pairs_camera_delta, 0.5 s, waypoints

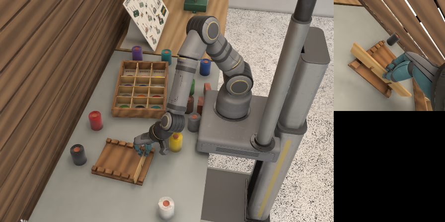R -86 156 1252, 0 70 71, -96 -19 19, 1, tips 12 32 105, 17 45 106, 4 46 105. Base. Camera 1878, 0 -70 -71

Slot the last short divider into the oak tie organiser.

position x=-64 y=-158 z=+97 rotation rx=-0.3 ry=+17.0 rz=+17.3 grip=-1 thumb thumb_x=+1 thumb_y=+9 thumb_z=-3 index index_x=+0 index_y=-6 index_z=-2 middle middle_x=+0 middle_y=-4 middle_z=-2 | base forward=+0 left=+0 turn_left=+0.0
